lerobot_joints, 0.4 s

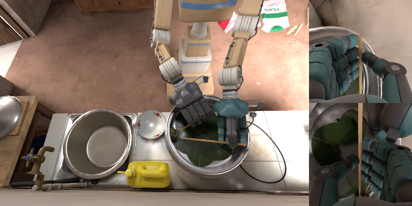R joints 50 15 71 42 -76 -3, 779 -110 410, 54 51 -67, 74 8 66, 1, tips 0 -16 180, 43 11 183, 14 11 183, -14 11 183, -43 11 183. L joints 70 -7 35 -26 -46 -164, 898 5 438, 87 5 -48, 47 -36 81, 2, tips 0 15 180, 43 -13 183, 14 -13 183, -14 -13 183, -43 -13 183. Torso joints 533. Camera 1050 -267 1137, -43 -7 -90, -1 100 -7
{"right_j1.pos": 49.8, "right_j2.pos": 15.2, "right_j3.pos": 71.1, "right_j4.pos": 42.3, "right_j5.pos": -76.3, "right_j6.pos": -2.8, "right_grip.pos": 1, "right_thumb_x.pos": 0.0, "right_thumb_y.pos": -15.9, "right_thumb_z.pos": 180.0, "right_index_x.pos": 42.7, "right_index_y.pos": 11.1, "right_index_z.pos": 183.3, "right_middle_x.pos": 14.2, "right_middle_y.pos": 11.1, "right_middle_z.pos": 183.3, "right_ring_x.pos": -14.2, "right_ring_y.pos": 11.1, "right_ring_z.pos": 183.3, "right_little_x.pos": -42.7, "right_little_y.pos": 11.1, "right_little_z.pos": 183.3, "left_j1.pos": 69.9, "left_j2.pos": -6.9, "left_j3.pos": 35.4, "left_j4.pos": -26.2, "left_j5.pos": -46.2, "left_j6.pos": -163.9, "left_grip.pos": 1, "left_thumb_x.pos": 0.0, "left_thumb_y.pos": 15.0, "left_thumb_z.pos": 179.9, "left_index_x.pos": 42.7, "left_index_y.pos": -12.7, "left_index_z.pos": 182.6, "left_middle_x.pos": 14.2, "left_middle_y.pos": -12.7, "left_middle_z.pos": 182.6, "left_ring_x.pos": -14.2, "left_ring_y.pos": -12.7, "left_ring_z.pos": 182.6, "left_little_x.pos": -42.7, "left_little_y.pos": -12.7, "left_little_z.pos": 182.6, "t1.pos": 533.3}

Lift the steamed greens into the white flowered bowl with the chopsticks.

{"right_j1.pos": 54.5, "right_j2.pos": 15.3, "right_j3.pos": 66.1, "right_j4.pos": 40.2, "right_j5.pos": -82.7, "right_j6.pos": -1.7, "right_grip.pos": 0, "right_thumb_x.pos": 0.0, "right_thumb_y.pos": 1.7, "right_thumb_z.pos": 173.0, "right_index_x.pos": 42.7, "right_index_y.pos": 2.2, "right_index_z.pos": 179.3, "right_middle_x.pos": 14.2, "right_middle_y.pos": 2.2, "right_middle_z.pos": 179.3, "right_ring_x.pos": -14.2, "right_ring_y.pos": 2.2, "right_ring_z.pos": 179.3, "right_little_x.pos": -42.7, "right_little_y.pos": 2.2, "right_little_z.pos": 179.3, "left_j1.pos": 69.5, "left_j2.pos": -6.8, "left_j3.pos": 35.5, "left_j4.pos": -24.5, "left_j5.pos": -45.2, "left_j6.pos": -164.6, "left_grip.pos": 0, "left_thumb_x.pos": 0.0, "left_thumb_y.pos": -0.2, "left_thumb_z.pos": 173.6, "left_index_x.pos": 42.7, "left_index_y.pos": -14.8, "left_index_z.pos": 184.7, "left_middle_x.pos": 14.2, "left_middle_y.pos": -0.8, "left_middle_z.pos": 176.7, "left_ring_x.pos": -14.2, "left_ring_y.pos": -0.8, "left_ring_z.pos": 176.7, "left_little_x.pos": -42.7, "left_little_y.pos": -0.8, "left_little_z.pos": 176.7, "t1.pos": 533.3}
